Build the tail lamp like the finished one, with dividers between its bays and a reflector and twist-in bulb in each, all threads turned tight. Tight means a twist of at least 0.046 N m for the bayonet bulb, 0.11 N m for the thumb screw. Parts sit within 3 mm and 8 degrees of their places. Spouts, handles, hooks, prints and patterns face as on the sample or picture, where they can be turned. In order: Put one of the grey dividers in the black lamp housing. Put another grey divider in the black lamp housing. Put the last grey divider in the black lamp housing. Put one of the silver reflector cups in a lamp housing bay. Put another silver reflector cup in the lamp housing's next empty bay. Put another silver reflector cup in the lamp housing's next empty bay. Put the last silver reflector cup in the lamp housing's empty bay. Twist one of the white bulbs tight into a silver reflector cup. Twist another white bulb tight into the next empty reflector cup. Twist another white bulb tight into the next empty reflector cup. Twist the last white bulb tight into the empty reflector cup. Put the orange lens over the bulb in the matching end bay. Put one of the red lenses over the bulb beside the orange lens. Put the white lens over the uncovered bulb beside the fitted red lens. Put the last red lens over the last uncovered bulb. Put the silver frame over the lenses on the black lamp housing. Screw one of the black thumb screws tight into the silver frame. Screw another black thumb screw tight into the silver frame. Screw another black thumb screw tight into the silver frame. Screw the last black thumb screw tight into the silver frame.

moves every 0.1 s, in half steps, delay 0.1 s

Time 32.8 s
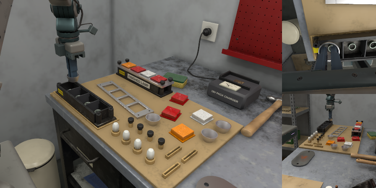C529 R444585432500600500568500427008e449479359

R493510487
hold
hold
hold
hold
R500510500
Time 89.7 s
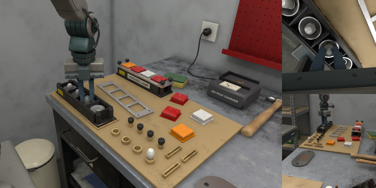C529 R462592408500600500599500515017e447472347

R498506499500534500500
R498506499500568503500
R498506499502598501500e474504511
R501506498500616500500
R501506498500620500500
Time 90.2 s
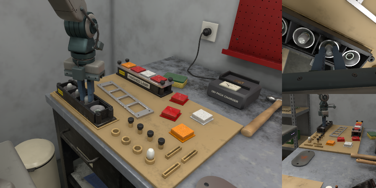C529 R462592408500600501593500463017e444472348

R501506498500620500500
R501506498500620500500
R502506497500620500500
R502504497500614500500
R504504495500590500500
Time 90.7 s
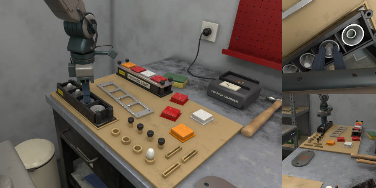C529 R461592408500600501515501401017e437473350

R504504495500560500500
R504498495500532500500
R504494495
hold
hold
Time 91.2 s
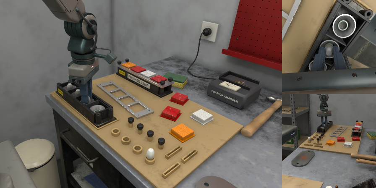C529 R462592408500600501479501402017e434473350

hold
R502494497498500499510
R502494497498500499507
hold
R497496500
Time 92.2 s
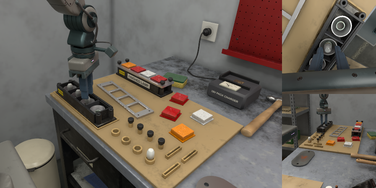C529 R463587406501600500482500402024e434471347

R555480439499464502500
R556492437499462502500
R557498435500462500500
R557500435500462500500
R557500435498462499500
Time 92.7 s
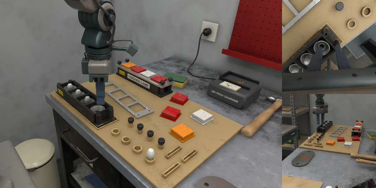C529 R477583391500600501514501401028e442466336

R557500435498462499500
R557500435498462499500
R557500435500462500500
R556500437500462500500
R557500435498462499500
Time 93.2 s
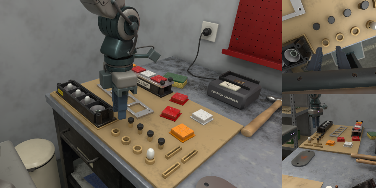C529 R492583374500600501546501411028e447464328

R557500435498462499500
R557502435497460500500
R557506435499460502500
R551516443500466500500e520506510
R540528455500474500500
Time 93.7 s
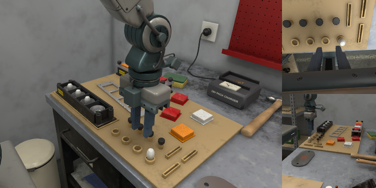C529 R506584358499600501573501432028e452464324

R525530471498482499500
R513520487
R502510497
hold
hold
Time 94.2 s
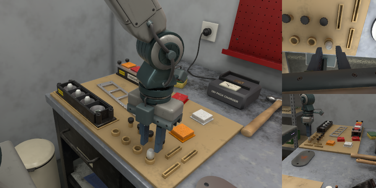C529 R510589353500600500580500439028e456466328

hold
hold
R500510500
R500522500
R500528500
R500526500
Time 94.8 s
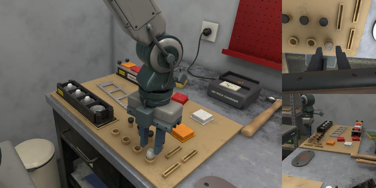C529 R511592353500600500580500439028e458467331

R498516499500498500500
hold
hold
R500500500500500500487
hold
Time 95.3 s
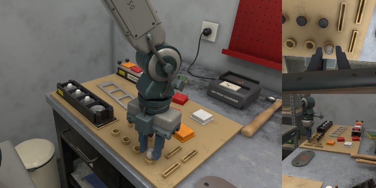C529 R510595353500600500580500440028e459468332

hold
R500500500500500500496
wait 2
R500496500
R502484501
R500468503
R491442511500494500500
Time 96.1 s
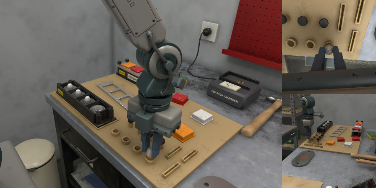C529 R511593353500600500580500440017e459467331

R479424524500488500500
R460432545500478500500
R445456561500468500500
R437482573499462502500
R437494575500462500500
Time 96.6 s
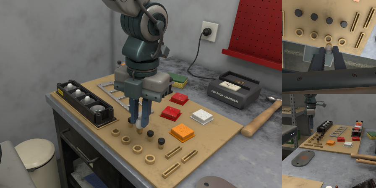C529 R502578363501600500589500455017e450463321

R436500574500462500500
R436500574502462501500
R436500574502462501500
R437500575502462501500
R436504574500462500500
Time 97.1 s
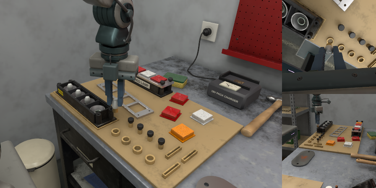C529 R485578382500600500599500488017e447464325

R438506571500464500500
R447514560500468500500
R460518545502476501500
R479518524502488501500
R493512510500496500500
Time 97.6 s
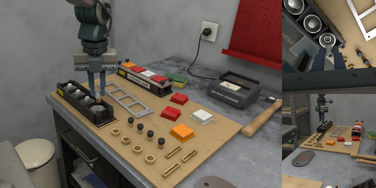C529 R472581397500600500599500515017e445466334

hold
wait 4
R501500498
hold
R501500498
hold
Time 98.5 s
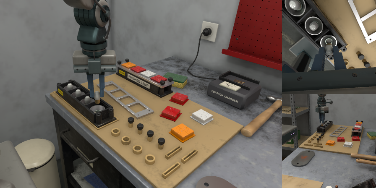C529 R472582397500600500599500515017e445467336

hold
R500508497
R501518496e496504512
R501526496
R500530497
R501526498
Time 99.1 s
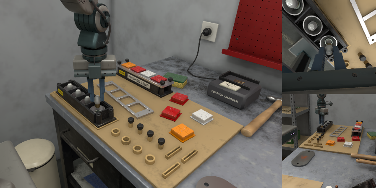C529 R472587397500600500599500515017e445468339

R500520500
R499514502
R499512502
R502510501
R501512498
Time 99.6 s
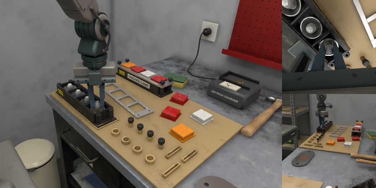C529 R472590397500600500599500515017e445469341

R501510498
R500510500500502500500
R500506500500514500500
R500506500500534500500
R501506498500568500500
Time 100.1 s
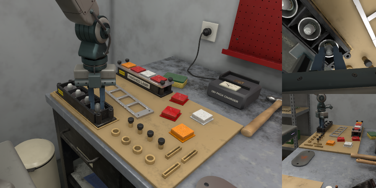C529 R472592397500600500600500509017e446469343

R501506498500600500500
R501506498500616500500
R501506498500618500500
R504506498500620500500e471506515
R504506498500620500500
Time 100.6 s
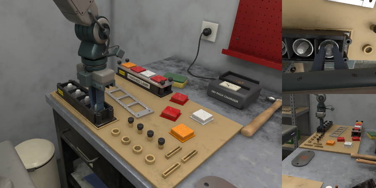C529 R472592397500600500570500429017e442470345

R504506498501620498500
R505506496501614498500
R505504496498590499500
R504502495498560499500
R504498495498532499500
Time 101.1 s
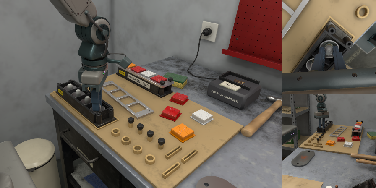C529 R472593397500600500487500401017e435471347

R502494494
hold
hold
R502494494500500500510
R501494496500500500507
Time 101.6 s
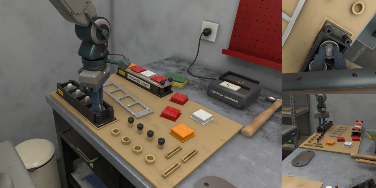C529 R472592397500600501479501402018e434472348

hold
hold
R500496500
R500482500
R507468498499498502500
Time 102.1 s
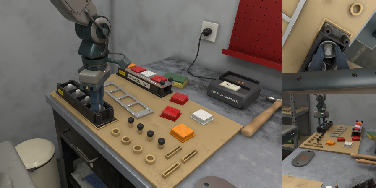C529 R472591397500600501479501402024e434471347

R536460490499486502500
R569464482500474500534
R591476477500464500500e534498498
R596488473498462499500
R599498473498460499500
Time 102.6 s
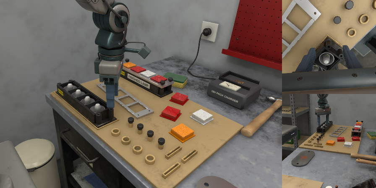C529 R486583393500600500498500400058e439469343

R599500473500460500500
R599502473500460500500
R599500473500460500500
R599500473498460499500
R600502471500460500500
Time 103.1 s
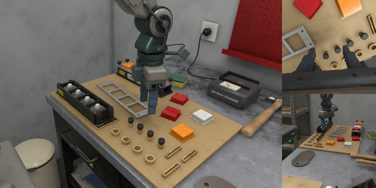C529 R511583386500600500533501406058e452472346

R599512473500460500500
R595524475500462500500
R570540481498472499500
R544550488500482500500
R518540496
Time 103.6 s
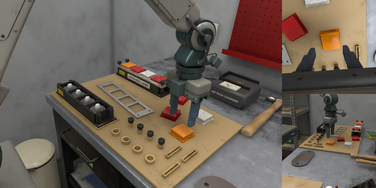C529 R533589380500600500559500420058e468478350

R506522499
hold
hold
R500500500
hold
R500502500
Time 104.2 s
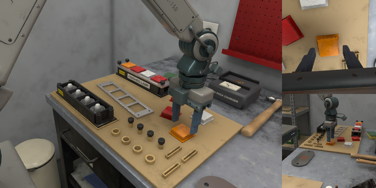C529 R535593380500600500561501421058e472481352

R499512502498498499500e497506510
R498522503e499510514
R496526502500498500500e505512514
R500524500
R501516498
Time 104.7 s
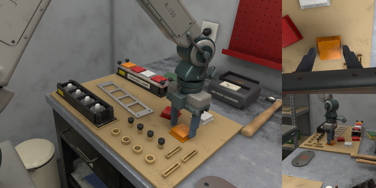C529 R534598380500600500562500422058e472483355

R500506500500500500482
hold
hold
hold
hold
R500500500500500500490
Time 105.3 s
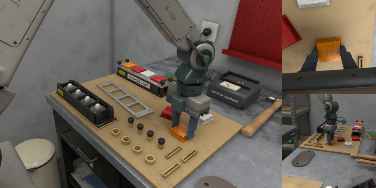C529 R534599380500600500562500422045e473483355

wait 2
R500498500
R500484500
R496466502500496500500
R481442511500490500500
R461426521500480500500
R436438534499468502500
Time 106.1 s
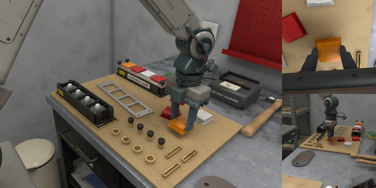C529 R532591382500600500566500425045e470480353

R413462544499456504500
R403486551499450504500
R399496553499450504500
R400500552498450503500
R400500552498448503500
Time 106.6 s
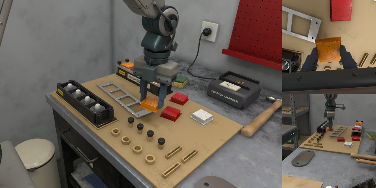C529 R509584393498600499590502456045e459474347

R400500552498448503500
R401500553499450504500
R401500553498450503500e466502514
R401500553498448503500
R399500553498448503500
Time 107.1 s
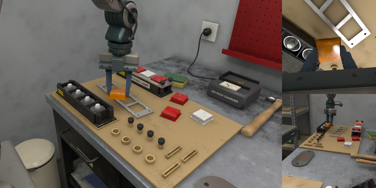C529 R484584407497600495600503500045e451473349

R400500552498450503500
R403500551496450502500
R401500550496450502500
R401500553497450500500
R407502549497452500500
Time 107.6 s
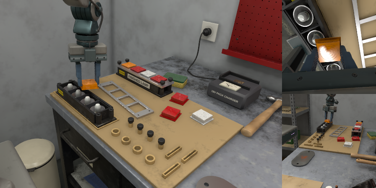C529 R458584420498600491590506544045e444475354

R420502542497458500500
R438502531499468502500
R465502519499482502500
R487504507
R500502503500498500500
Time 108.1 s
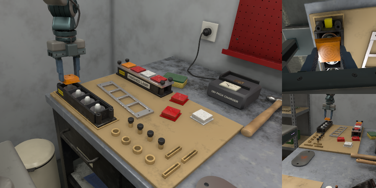C529 R443584428501599489574507567045e438479360

hold
R501500498
hold
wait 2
R498508499
R498516499
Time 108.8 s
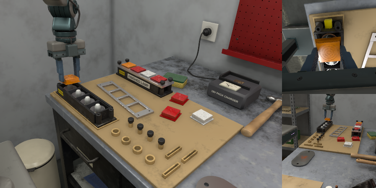C529 R443585428501599489574507567045e438480361

R498518499500502500500
R500514500e492506507
R499512502
R499508502
R500504503
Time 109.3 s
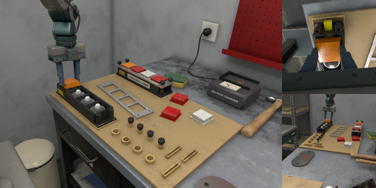C529 R442589428501599489574507567045e437481363

R503502502501500498500
R503502502505498496500
R502504501508498493500
R497504500508500493500
R497502500505500496500
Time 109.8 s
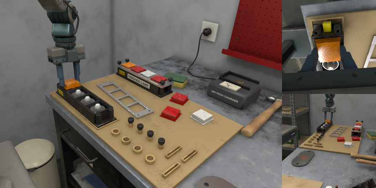C529 R443589429503600492574503568045e436480362

R497502500506500502500
R500504500508500506500
R500504497507500508500
R501506498506500505500
R501504498505500504500
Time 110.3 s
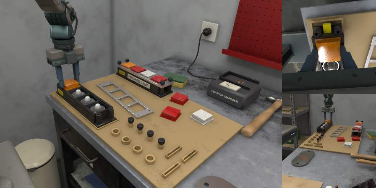C529 R442590429502600498574500567045e437479360

hold
hold
R500504500500500500510
R500504500500500500509
R500500500
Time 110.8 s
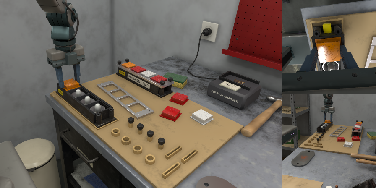C529 R442590429500600500574500567055e438478359

R501484498
R508466496500498500500
R534448491500496500500
R563442483500494500504
R591458474500492500500
